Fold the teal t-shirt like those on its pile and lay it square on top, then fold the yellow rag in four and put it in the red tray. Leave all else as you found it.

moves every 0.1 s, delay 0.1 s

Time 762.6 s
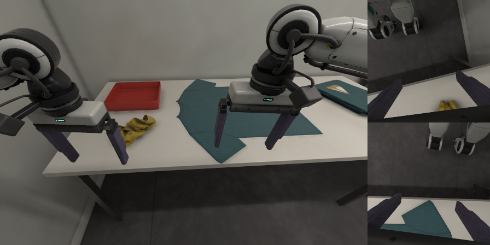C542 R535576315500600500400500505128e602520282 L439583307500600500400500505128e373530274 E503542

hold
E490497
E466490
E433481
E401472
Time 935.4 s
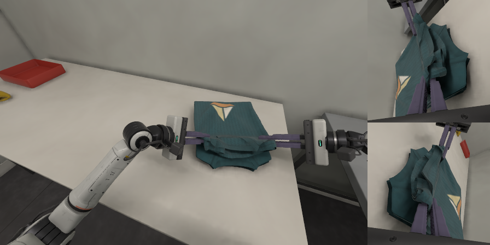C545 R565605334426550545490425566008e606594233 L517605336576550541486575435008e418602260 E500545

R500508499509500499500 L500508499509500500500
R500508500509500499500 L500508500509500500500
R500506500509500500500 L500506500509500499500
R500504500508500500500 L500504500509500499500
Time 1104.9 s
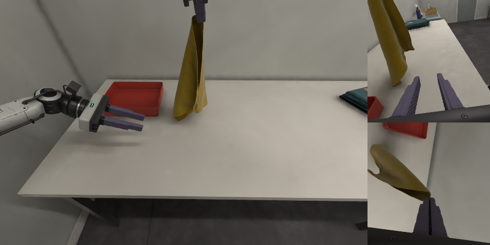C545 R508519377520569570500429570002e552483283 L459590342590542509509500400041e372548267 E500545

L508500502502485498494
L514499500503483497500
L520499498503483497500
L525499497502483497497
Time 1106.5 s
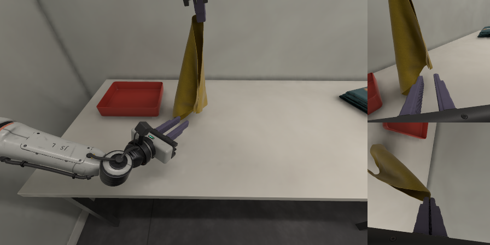C545 R508519377520569570500429570002e552483283 L498589344548524584586503450025e398541293 E500545

L521500506503482497500
L518500505502483497500
L512500504502483497500
L506500503503483498500
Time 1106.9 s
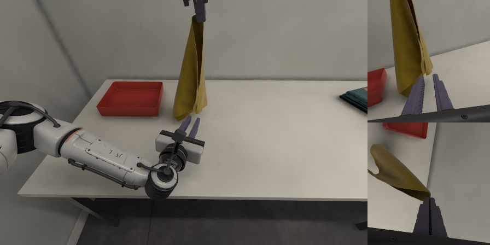C545 R508519377520569570500429570002e552483283 L506589347525519595597501474021e419552299 E500545

L503500501502489499500
hold
hold
hold
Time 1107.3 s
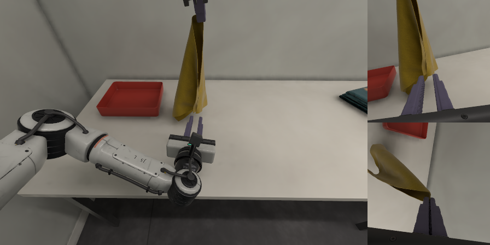C545 R508519377520569570500429570002e553483283 L506589347516518597599500484021e426555300 E500545

hold
L497499506
L494498512500500500497
L492498517e491491501
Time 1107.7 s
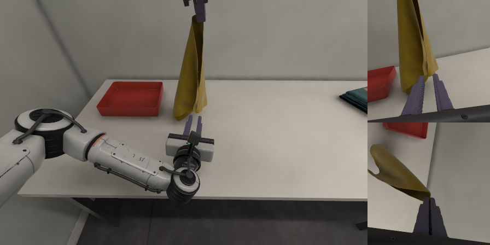C545 R508519377520569570500429570002e553483283 L505589349516518597599500484021e424554300 E500545

L493498519
L497499520
L501501519
L502501517
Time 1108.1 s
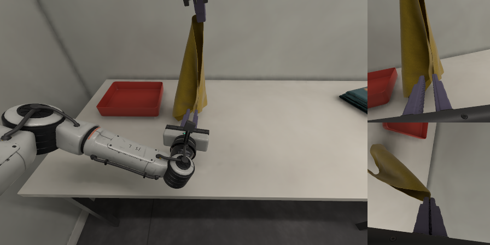C545 R508519377520569570500429570002e553483283 L503589358516518597599500484018e422552300 E500545

L502501514500500499482
L501501509
L500501504
L499500501
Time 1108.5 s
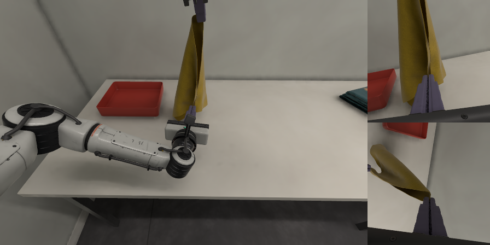C545 R508519377520569570500429570002e552483283 L504589362516517597599499484002e423552300 E500545

hold
hold
hold
hold
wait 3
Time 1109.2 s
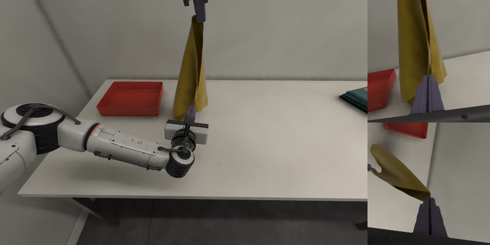C545 R508519377520569570500429570002e552483283 L504589362516517597599499484002e422552300 E500545

hold
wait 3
R497501499499495497500 L498499492496500500500
R495503498498490495500 L496499484492500500500
R493504498498488494500 L494498480491499500500
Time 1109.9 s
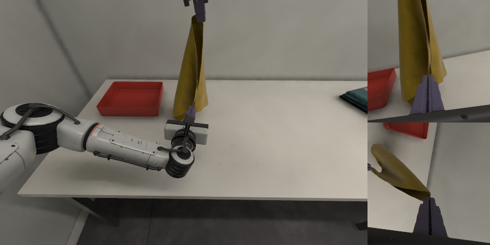C545 R507519376518569570494430571002e554483283 L503589360516521596599499484002e420550300 E500545

R493504498498487495500 L494498478490499500500
R492504498497487495500 L493497476490499500500
R491504497497488494500 L492495474490499500500e493490500
R489505497498488494500 L492493472491499500500
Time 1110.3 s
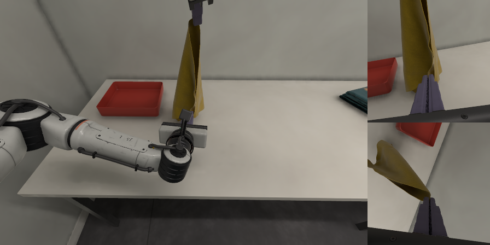C545 R503521375510571570472434570002e556483284 L500587348515537592599496485002e417548300 E500545

R490506497498488495500 L491492471491499500500
R490506497498488495500 L491491470490499500500
R489506497498488495500 L491489469490499500500
R488506497498488494500 L490487468490499500500
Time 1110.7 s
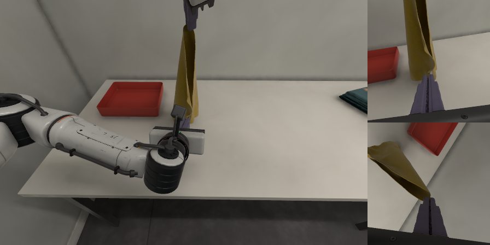C545 R499524374504572569457439566002e558484285 L496584336515548586599494487002e415545299 E500545

R488507497498488494500 L489486469490499500500
R487507497498488495500 L489484469490499500500e498486501
R487506496498488495500 L489482469491499499500e500473501
R488506496498488494500e499503501 L489480470491499499500e498463500
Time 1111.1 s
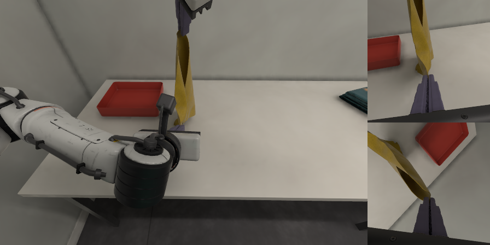C545 R493527372497574567439446557002e557486286 L491576321514561578599491489002e413538300 E500545

R487507496498488494500 L489479471490499500500e497458497
R487507496498488495500 L489478472489499500500e495456493
R487507496498488495500 L489477474489498500500e490455490
R488507496498488494500 L489475475490499500500e487456485
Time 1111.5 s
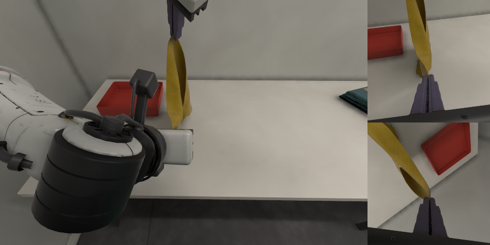C545 R488529371492576564426452548002e556488287 L487568310514571569599490491002e410519297 E500545

R487507497498488494500 L489475477490499500500e482458481
R488506497498488495500 L490475479489499499500e482465479
R489506497498488495500 L491474481489499499500e484477482
R489506497498488494500 L492474484490499499500
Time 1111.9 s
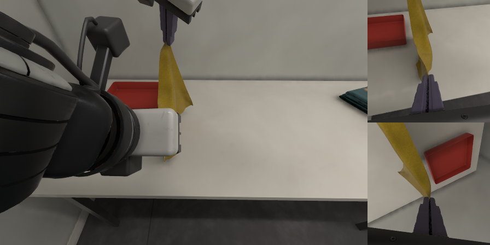C545 R483532369487579560415460535002e554490289 L482557300513580558599488494002e403504289 E500545

R489506497498488494500 L492475486490499500500
R490505497498488495500 L492476488490499500500
R492505498498488495500 L492478490490498500500
R492505498497488494500 L493479492490499499500
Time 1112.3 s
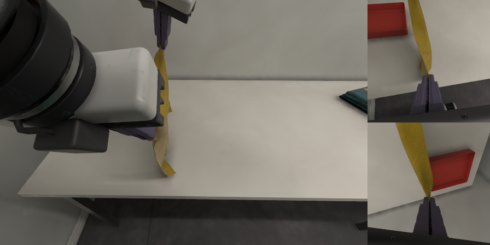C545 R478535368483582554407469519002e551493291 L478546293513588545599487497002e399501285 E500545

R492504498498488494500 L493481493490499499500e492493491
R493503498498488495500 L494483495491499500500e492488488
R494503498498489495500 L496485496492499500500e496491492
R497502499499493497500 L498491498495499500500e498497497
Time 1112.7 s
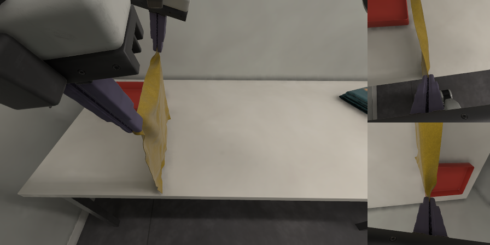C545 R475537367481586548403477503002e546495292 L476538291513594532599486500002e396498281 E500545

hold
L500500500500500500500
hold
L500500500
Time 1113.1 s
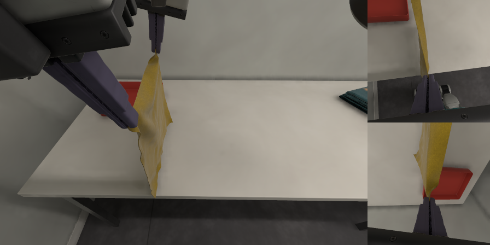C545 R474537367481586547402479499002e546495292 L475537290513595529599486501002e396498281 E500545

hold
hold
hold
hold
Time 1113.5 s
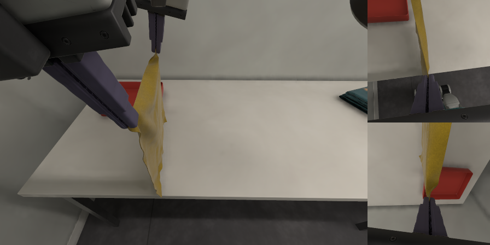C545 R474537367481586547402479499002e546495292 L475537290513595529599486501002e396498281 E500545

hold
hold
hold
hold
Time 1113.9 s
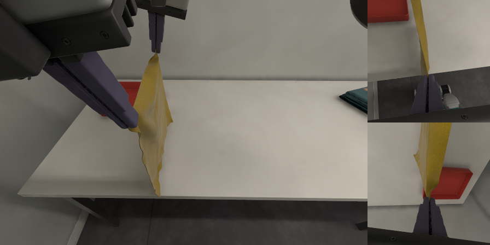C545 R474537367481586547402479499002e546495292 L475537290513595529599486501002e396498281 E500545

hold
hold
hold
hold
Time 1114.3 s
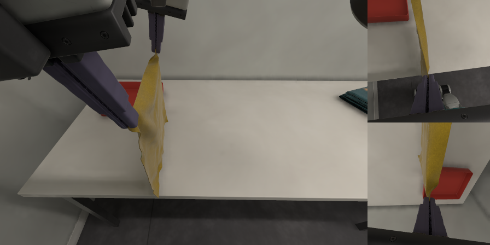C545 R474537367481586547402479499002e546495292 L475537290513595529599486501002e396498281 E500545

hold
hold
hold
hold
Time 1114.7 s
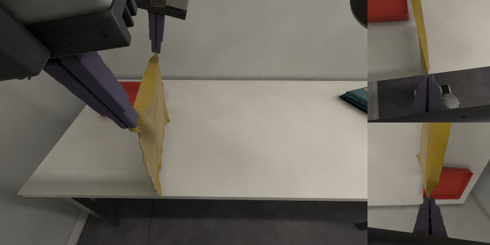C545 R474537367481586547402479499002e546495292 L475537290513595529599486501002e396498281 E500545

hold
hold
hold
hold
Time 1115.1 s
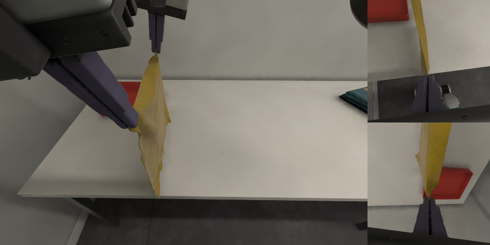C545 R474537367481586547402479499002e546495292 L475537290513595529599486501002e396498281 E500545

hold
hold
hold
R505506499 L505505499
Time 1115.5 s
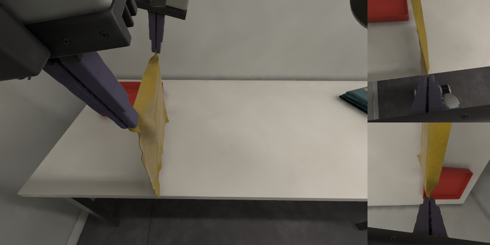C545 R474537367481586547402479499002e546495292 L475537290513595529599486501002e396498281 E500545

R510512498 L511510498499500499500
R514515499499500500500 L515513498
R515516499498499500500 L516514498
R516518498 L517515498
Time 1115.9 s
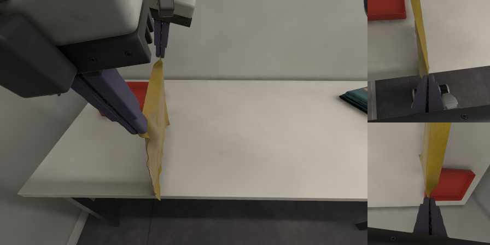C545 R479542366481587546402479499002e554496293 L480541290513595529599486501002e401498284 E500545

R518519498498500501500 L519517498499500499500
R519520499 L521519499
R521522500498499500500 L522520499
R523524500 L523521499500500498500
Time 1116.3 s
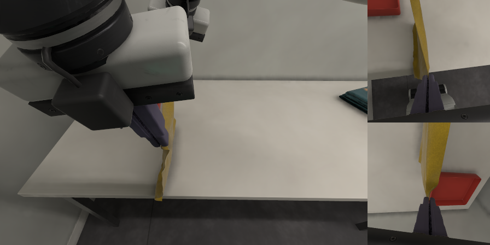C545 R487550366480587544403478499002e564500294 L489549289514595528599485501002e409499289 E500545

R524524499498500501500 L524522500499500498500e518504509
R525524499 L525523500
R526525500498499501500 L526524500
R527525500 L527524500500500498500
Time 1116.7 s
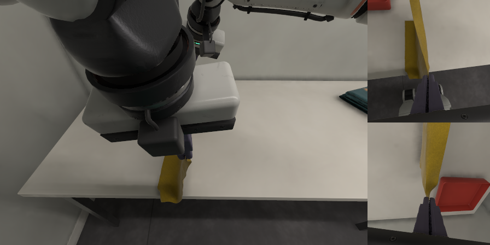C545 R498561366478588542403477499002e575505294 L499559289515595527599484501002e419501293 E500545

R528525500498500500500e523509496 L527524500499501498500
R528525501498500500500 L527523500
R528525501498499501500 L527523500499500498500
R528524500 L527523500
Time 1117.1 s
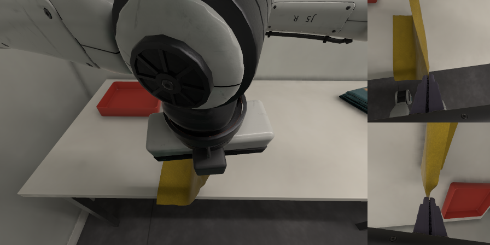C545 R510572366477589539403476499002e586510293 L511570289516595525599483501002e431506297 E500545

R528523500499500501500 L528522500
R527522500498500500500 L527521500500500499500
R527521500498499500500 L526520500499500498500e523508501
R526519500 L525519500
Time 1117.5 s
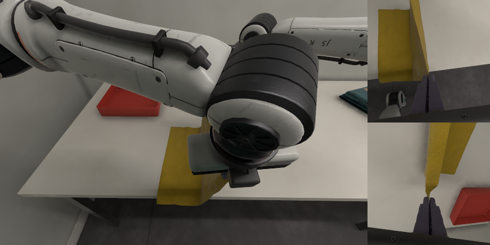C545 R522582366476590537403475499002e594516290 L523580289517595524598482501002e442510298 E500545

R525518500499500501500 L525517500
R524516500499500501500 L523516499499501499500
R522516500e513508493 L521515500
R520514500499500500500e510505494 L520514500500500498500
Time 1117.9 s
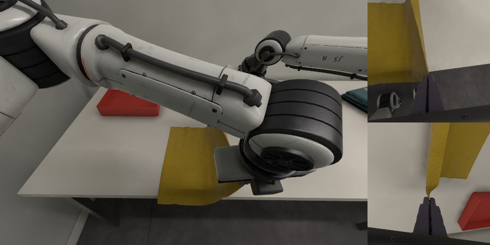C545 R533590366475590536404473499002e601520287 L534587289518596523598481501002e452514298 E500545

R519513500e509505494 L518512500
R517512500499499501500 L516510500500500499500
R514509500 L514509500
R508505501 L508506500
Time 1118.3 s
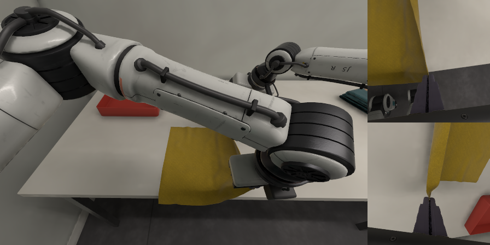C545 R541596366474590534404472499002e605523285 L541592289520595523598480501002e458517297 E500545

hold
L500499500
hold
hold
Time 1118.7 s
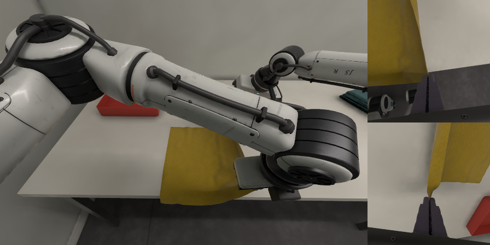C545 R542596366474590534404472499002e605523285 L543593289520595523598479501002e459518297 E500545

hold
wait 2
R495498500500500499500 L494498500499500500500
R490496500499500498500 L488496500
R486495500499500497500 L485495500
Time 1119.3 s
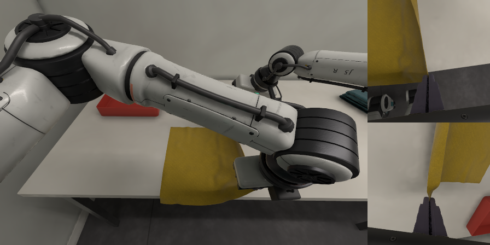C545 R540596366474590534404473499002e603522286 L541593289520595522598479501002e456517298 E500545

R484495500500500497500 L483495500
R483495500500500497500 L481495500499500500500
R481497500500500497500 L479496500
R480499500500500497500 L477499500499500500500
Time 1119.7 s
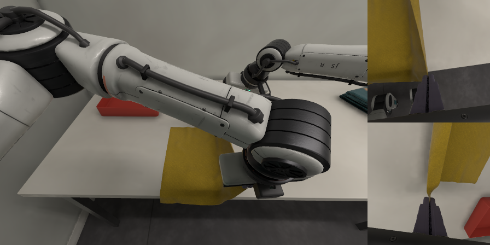C545 R533594366479592533403478499002e597520290 L533590289520595522598479501002e448516300 E500545

R479500500500500497500 L476500500499500500500
R477500500500500496500 L474501500e475497502
R475501500500499496500 L473501500499500501500
R475502500500499495500 L473502500498500501500
